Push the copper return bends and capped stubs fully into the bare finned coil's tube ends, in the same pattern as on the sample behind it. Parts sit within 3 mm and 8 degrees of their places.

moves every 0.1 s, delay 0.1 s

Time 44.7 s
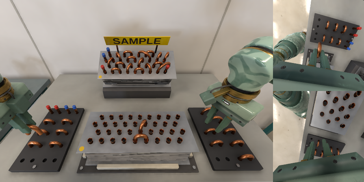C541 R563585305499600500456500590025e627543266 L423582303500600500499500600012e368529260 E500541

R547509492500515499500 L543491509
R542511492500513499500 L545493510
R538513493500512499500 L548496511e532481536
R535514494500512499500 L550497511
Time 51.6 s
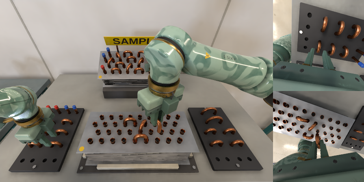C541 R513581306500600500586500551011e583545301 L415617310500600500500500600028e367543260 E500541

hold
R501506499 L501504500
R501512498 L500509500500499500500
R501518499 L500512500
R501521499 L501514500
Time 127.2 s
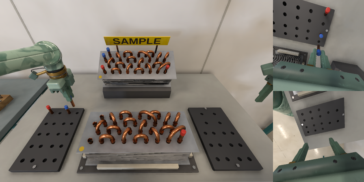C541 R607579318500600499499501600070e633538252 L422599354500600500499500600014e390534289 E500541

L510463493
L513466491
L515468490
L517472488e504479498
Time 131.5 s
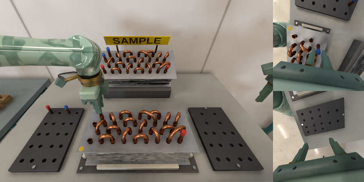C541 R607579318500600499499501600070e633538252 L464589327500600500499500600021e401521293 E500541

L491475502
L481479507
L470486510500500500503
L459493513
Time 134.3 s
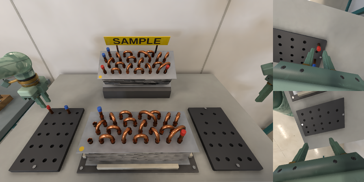C541 R607579318500600499499501600070e633538252 L388613354500600500499500600028e383543283 E500541

hold
hold
L500503500
L499507501
L499511501
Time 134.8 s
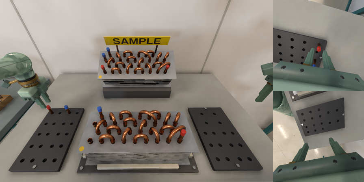C541 R607579318500600499499501600070e633538252 L388614354500600500499500600028e383544283 E500541

L500512500
L500511499
L500507500
L500504500
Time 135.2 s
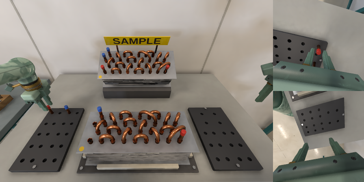C541 R607579318500600499499501600070e633538252 L388619354500600500499500600028e384547284 E500541

L500502500
hold
hold
L500499499500500500472
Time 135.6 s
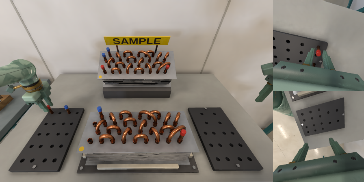C541 R607579318500600499499501600070e633538252 L388620354500600500499500600028e384547284 E500541

hold
hold
L500500500
hold
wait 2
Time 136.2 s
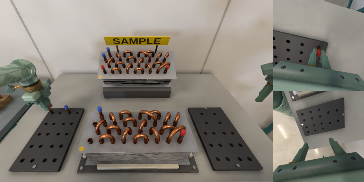C541 R607579318500600499499501600070e633538252 L388620354500600500499500600014e384547284 E500541

hold
L500491499
L500482499
L501471499
L501463498
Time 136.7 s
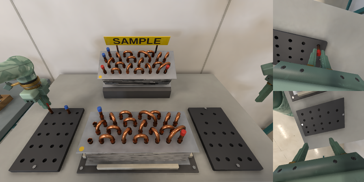C541 R607579318500600499499501600070e633538252 L388613354500600501499499600014e383544283 E500541

L503461497e497479497
L505463495
L508465493
L510467492
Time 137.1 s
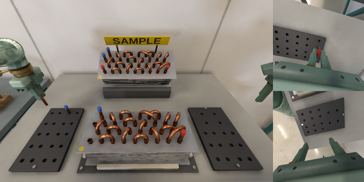C541 R607579318500600499499501600070e633538252 L390597352500600501499499600014e381536280 E500541

L513469490
L515472489
L517474487
L519476485
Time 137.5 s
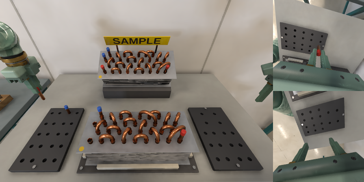C541 R607579318500600499499501600070e633538252 L396584348500600501499499600014e379530277 E500541

L522478483
L525481481
L527483479
L528485478
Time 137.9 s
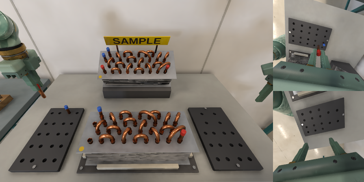C541 R607579318500600499499501600070e633538252 L407576340500600501499499600014e377525274 E500541

L531487477
L533489476e502487497
L536492474e503487498
L539493472e505487500
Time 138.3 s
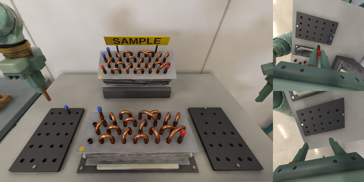C541 R607579318500600499499501600070e633538252 L421571330500600501499499600014e377520272 E500541

L541495470499500500500
L543498469
L544499468
L546500466
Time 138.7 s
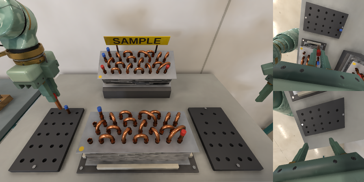C541 R607579318500600499499501600070e633538252 L439569317499600501499499600014e381515274 E500541

L546502466
L543504469
L533509476
L522513484
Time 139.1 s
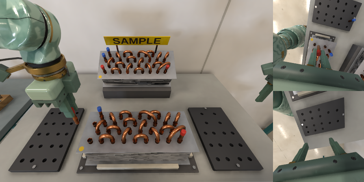C541 R607579318500600499499501600070e633538252 L456571304499600500499500600014e389509279 E500541

L512513491
L505510496
L501506499
L500503500
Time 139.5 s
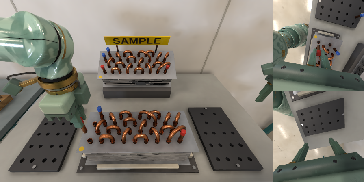C541 R607579318500600499499501600070e633538252 L459576302500600500499500600014e391511281 E500541

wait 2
L500500499
hold
L500501499
L500505500
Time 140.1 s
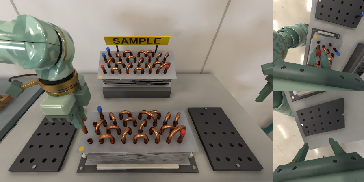C541 R607579318500600499499501600070e633538252 L459576302500600500499500600014e391511282 E500541

L500511500
L500517500
L500521500
L499519500
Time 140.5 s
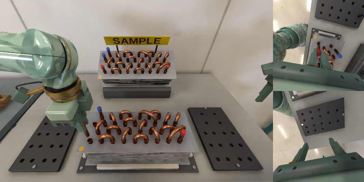C541 R607579318500600499499501600070e633538252 L459583302500600500499500600014e391515284 E500541

L500515499
L500511499
L500509499
L500508500
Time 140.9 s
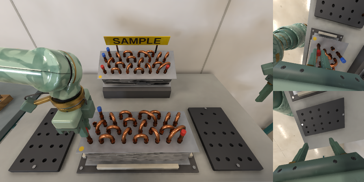C541 R607579318500600499499501600070e633538252 L459589302500600500499500600014e391518285 E500541

L500508500
L500507500
L500505499
hold
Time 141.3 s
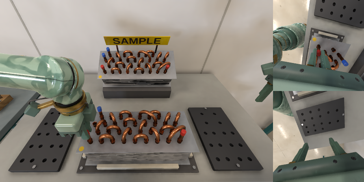C541 R607579318500600499499501600070e633538252 L459592302500600500499500600014e391520286 E500541

hold
L500501500500500500510
L500499499500500500507
L500491499
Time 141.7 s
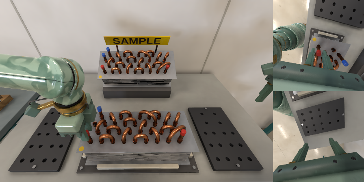C541 R607579318500600499499501600070e633538252 L459592302500600500499500600021e391520286 E500541

L499483500
L496477503
L493475507
L484480516
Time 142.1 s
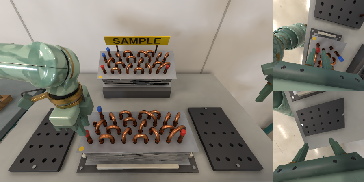C541 R607579318500600499499501600070e633538252 L458583304500600500499500600021e390516283 E500541

L476487525500500500504
L468494532
L464499537500500500503
L464502538
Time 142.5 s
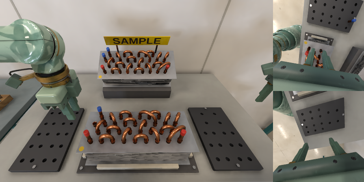C541 R607579318500600499499501600070e633538252 L445580317501600500499500600027e384519279 E500541

L465504537
L466506536
L467508534501500501503
L470510532e501507504
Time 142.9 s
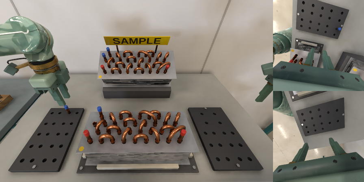C541 R607579318500600500499500600070e633538252 L430582333500600500499501600030e382524279 E500541

L472512529
L475514526
L478516524
L481519522501500500500
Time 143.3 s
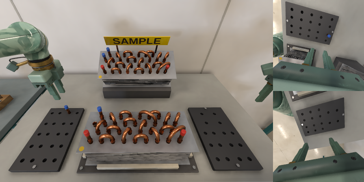C541 R607579318500600499499501600070e633538252 L419589344500600500499500600030e383528282 E500541

L483521519
L486522516
L489524513
L492526510
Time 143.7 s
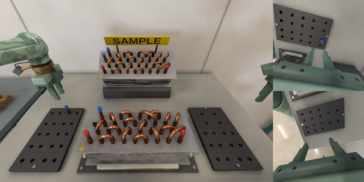C541 R607579318500600499499501600070e633538252 L412598351500600500499500600030e386535285 E500541

L494527507
L496526504
L498524502
L500517501
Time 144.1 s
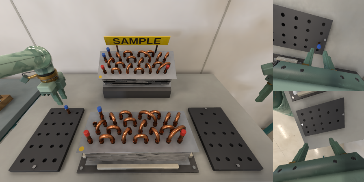C541 R607579318500600499499501600070e633538252 L410610354500600500499500600030e387541287 E500541

L500510500500500500500
L500505499
L500503500
hold
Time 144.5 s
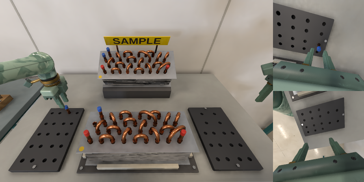C541 R607579318500600499499501600070e633538252 L410613354500600500499500600030e387542287 E500541

hold
hold
L500503500
L500507500
L500511501
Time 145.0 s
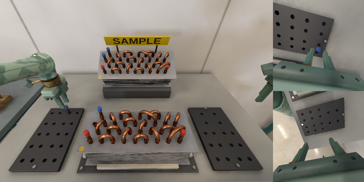C541 R607579318500600499499501600070e633538252 L410615354500600500499500600030e388543287 E500541

L500512501
L500510500
L500508499e501501501
L500505499
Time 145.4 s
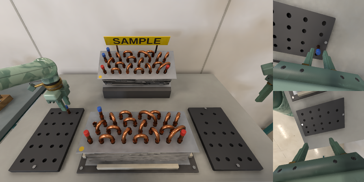C541 R607579318500600499499501600070e633538252 L410619354500600500499500600030e389545288 E500541

L500502500
hold
hold
L500499499501500500470
